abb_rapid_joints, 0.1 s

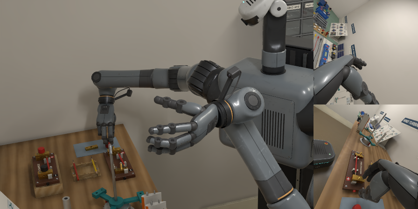R joints -48 53 55 61 106 -93 -102, 28 -720 854, 0 0 -100, 84 54 0, 32, tips 17 23 123, 26 70 124, 6 71 125, -13 41 62. L joints 41 14 -33 134 -12 -80 143, 527 -10 1339, 59 -79 17, -81 -55 23, 96, tips 17 13 122, 29 -106 123, 6 -107 125, -18 -107 121. Torso joints 669. Base. Camera 1267 659 1819, -68 -61 -41, -65 76 -6
T_ROB_R: MoveAbsJ [-48.5,53.3,54.8,61.1,106.3,-93.0,-102.0], vmax, fine, tool0;
T_ROB_R: g_MoveTo 31.7;
T_ROB_R: Set_thumb [16.8,22.8,123.5];
T_ROB_R: Set_index [25.7,70.4,124.4];
T_ROB_R: Set_middle [5.6,71.5,125.0];
T_ROB_R: Set_ring [-13.2,40.8,62.5];
T_ROB_L: MoveAbsJ [40.8,14.5,-32.6,134.3,-11.7,-79.9,143.2], vmax, fine, tool0;
T_ROB_L: g_MoveTo 96.0;
T_ROB_L: Set_thumb [16.8,12.6,122.0];
T_ROB_L: Set_index [29.1,-106.0,123.5];
T_ROB_L: Set_middle [5.6,-106.9,124.6];
T_ROB_L: Set_ring [-18.0,-107.0,121.0];
Set_torso [669.1];
Set_base [0.0,0.0,0.0];

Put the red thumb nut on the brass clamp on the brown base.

T_ROB_R: MoveAbsJ [-51.2,48.3,58.4,63.8,105.8,-80.4,-85.3], vmax, fine, tool0;
T_ROB_R: g_MoveTo 32.3;
T_ROB_R: Set_thumb [16.9,22.0,123.4];
T_ROB_R: Set_index [26.0,70.5,124.4];
T_ROB_R: Set_middle [5.6,71.5,124.0];
T_ROB_R: Set_ring [-13.3,40.2,65.9];
T_ROB_L: MoveAbsJ [40.8,14.5,-32.5,134.4,-11.6,-80.0,143.2], vmax, fine, tool0;
Set_base [0.1,0.0,0.0];
